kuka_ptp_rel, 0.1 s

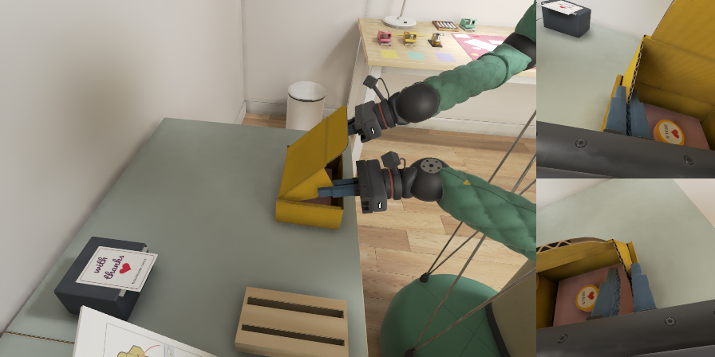R joints -7 27 -40 115 -35 -55 67, 575 -121 873, 86 -3 -51, -7 -100 -6, 15. L joints -9 18 -40 105 -67 -45 85, 585 66 852, 97 4 -24, 6 -100 6, 2. Torso joints 945. Base. Camera 637 595 1328, 10 -75 -65, -99 -14 2

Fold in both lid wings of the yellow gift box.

R: PTP_REL {A1 -0.26, A2 0.07, A3 0.01, A4 0.46, A5 -0.08, A6 -0.22, A7 -0.10}
R: GRIP(14.8)
L: GRIP(0.2)
